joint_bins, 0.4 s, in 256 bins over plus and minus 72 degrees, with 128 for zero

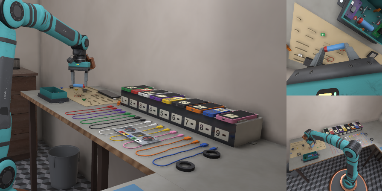R joints -56 5 102 0 73 -8, 419 525 87, 1 0 -100, -90 44 -1, 64. Camera 289 -1100 360, 29 94 -20, 96 -29 5

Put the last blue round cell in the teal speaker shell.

122 125 131 128 128 71 120
